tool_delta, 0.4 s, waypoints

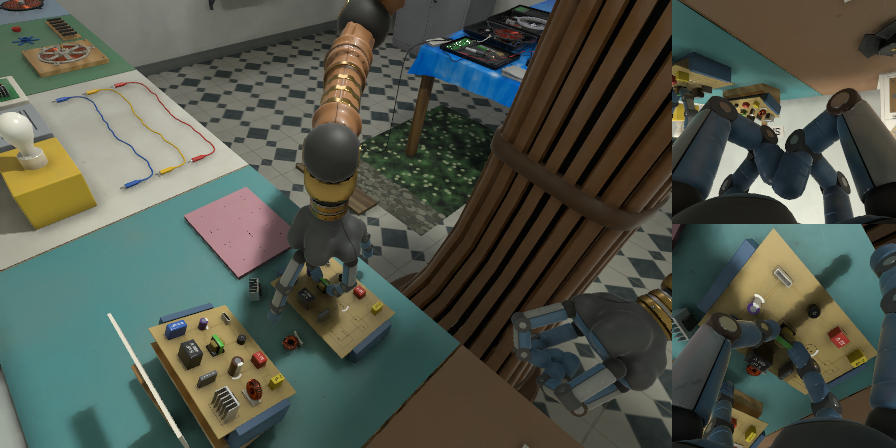R 16 588 441, 1 100 -2, 68 -2 -74, 19, tips 0 -20 178, 115 0 177, 0 19 179, -116 0 177. L 281 513 227, -76 63 -17, 59 54 -60, 0, tips 0 5 97, 6 -5 109, 0 -13 126, -9 4 120. Base. Camera 652, 4 70 71, 100 -6 0

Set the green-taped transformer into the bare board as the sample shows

R499500505500500500485t500507496i500500500m500488494r499500499 L500500500500500500500t500503564i502504419m500503399r494494404 B500500500
